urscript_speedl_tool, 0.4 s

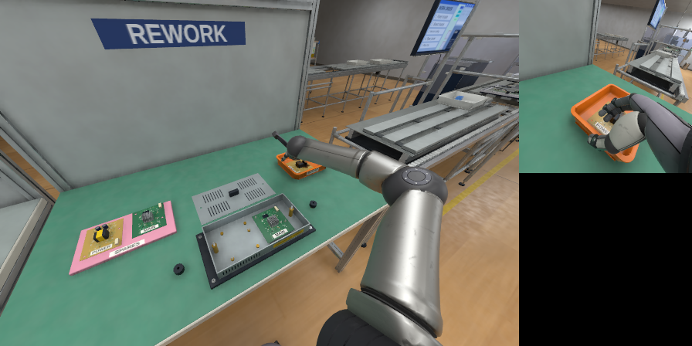R 116 416 614, -39 82 42, 74 1 67, 32, tips 12 17 105, 20 62 105, 5 62 105, -9 34 55. Base. Camera 1306, 0 63 77, 100 0 0

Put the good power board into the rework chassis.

speedl(in_tool([0.063, -0.267, 0.047, 0.30, -0.01, -0.46]), a=5)
rq_move(152)
set_thumb([0.000, 0.000, 0.000])
set_index([0.000, 0.000, 0.000])
set_middle([0.000, 0.000, 0.000])
set_ring([0.000, 0.000, 0.000])
set_base([0.000, 0.000, 0.000])
